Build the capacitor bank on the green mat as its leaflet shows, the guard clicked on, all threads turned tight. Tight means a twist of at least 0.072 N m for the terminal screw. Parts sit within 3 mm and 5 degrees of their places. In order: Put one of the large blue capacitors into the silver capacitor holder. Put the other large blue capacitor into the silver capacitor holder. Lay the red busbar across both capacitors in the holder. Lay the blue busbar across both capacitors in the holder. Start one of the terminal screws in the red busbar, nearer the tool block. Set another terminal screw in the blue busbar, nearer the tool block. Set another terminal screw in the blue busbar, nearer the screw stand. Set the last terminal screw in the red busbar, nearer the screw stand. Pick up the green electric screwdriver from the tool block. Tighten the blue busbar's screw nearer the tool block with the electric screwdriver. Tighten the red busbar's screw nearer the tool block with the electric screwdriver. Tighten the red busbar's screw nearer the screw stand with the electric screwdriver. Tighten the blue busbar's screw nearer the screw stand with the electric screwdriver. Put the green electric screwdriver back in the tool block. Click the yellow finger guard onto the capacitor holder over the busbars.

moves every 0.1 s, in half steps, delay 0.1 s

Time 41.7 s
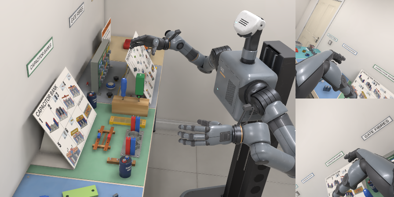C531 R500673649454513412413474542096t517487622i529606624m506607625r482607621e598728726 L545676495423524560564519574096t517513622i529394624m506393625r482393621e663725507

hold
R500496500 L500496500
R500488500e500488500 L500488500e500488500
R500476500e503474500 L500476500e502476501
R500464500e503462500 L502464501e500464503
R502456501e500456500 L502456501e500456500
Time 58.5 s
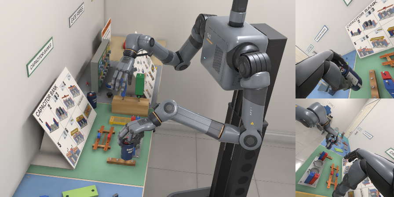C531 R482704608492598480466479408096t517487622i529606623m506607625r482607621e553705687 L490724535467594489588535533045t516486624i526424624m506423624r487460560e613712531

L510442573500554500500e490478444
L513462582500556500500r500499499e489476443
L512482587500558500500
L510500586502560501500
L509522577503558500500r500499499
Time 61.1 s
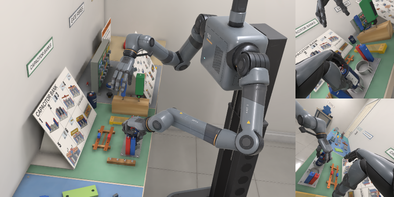C531 R482705608492598480466479408096t517487622i529606623m506607625r482607621e553705687 L494744572475595520576532444045t517486624i526424625m506424624r487458557e603700507

hold
hold
L500500500
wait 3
Rr501492501
Rr503463497
Rr505437472
Rr504445451
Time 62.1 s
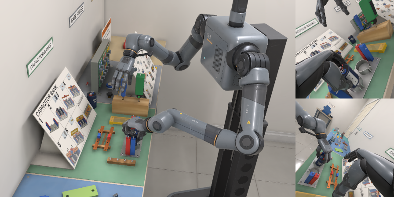C531 R482704608492598480466479408096t517487622i529606623m506607625r483595622e553705687 L494744572475595520576532444045t517485624i526424625m506424624r487458557e603700507

Rr502470454
Rr500493474
hold
Rr500500495
R490504510501496498500t500505501i499495501m500494500r500501495 Lt502486498i500507499m500506499
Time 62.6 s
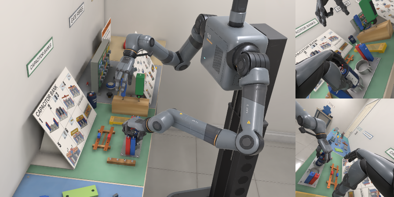C531 R482704608492598480466479408096t517487622i529606623m506607625r487540572e553705687 L494744572475595520576532444045t517485624i526424625m506424624r487458557e603700507

R472516526504488498500t500511502i499489501m500489500 Lt499500500i500501500m500501500
R452526544507482497500t500513502i499489501m500488500 Lt500501500i500499500m500499500
R438532557507476497500t500512501i499488500m500488500 Lt500501500i500498500m500498500
R432534562508474499500i500495500m500490500 L500502500t500501500i500498500m500498500
R433536563508474499500i500496500m500495500 Lt500502500i500497500m500497500
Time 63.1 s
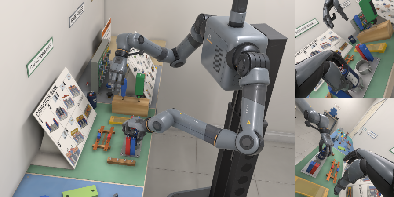C531 R472710617496599484478483404078t517499625i528593625m506594625r487540566e546701690 L494744572475595520576532444049t517488624i526422625m506422624r487458557e603700507

R434536561508474499500t500503498i500497500m500496500 Lt500505500i501495500m500495500r500501504
R432536562507474500500t500501500i500495500m500496500 Lt500504500r500501505
R432534562509474501500t500516501i499488500m500489499r500500498 L500486500t500502500r500501505
R433536563509474501500t500501500i500499500m500499500r500500501 L500464500t500499500r500500506
R433536563509474501500t500513499i500495500m500496499r500500499 L500446500500502500500r500501505
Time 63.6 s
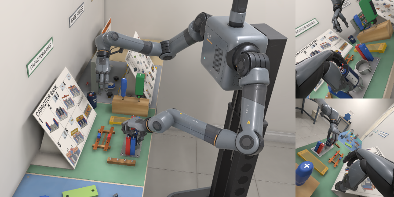C531 R454720634500600490503490400062t517507624i527585625m506584624r487540566e532691690 L494743572475595520576532444059t516492624i527417625m506417624r487459561e603700507

R434536561509474501500t500494499i501505500m500506501r500500501 L499436502
R438532557509478501500m500504500 L495432487498508499500r500500502
R449528547509482501500 L492434460496520495500
R468518531506488502500 L491450433493528493500e462410426
R486508512503494502500t500499500 L489474411491532491500e468408438
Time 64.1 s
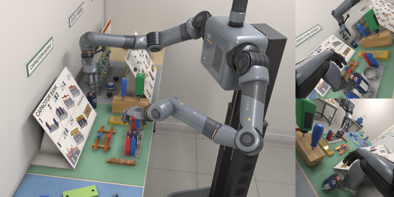C531 R439728648501600497523496403061t517508624i527586625m506586625r487540566e514676680 L494728570477595520574531440058t517491624i527416625m506416624r487460566e599691498

R498502503 L489488409493532493500e472426456
L491492420495528494500
L495496448495518497500
L497498476498508499500
hold
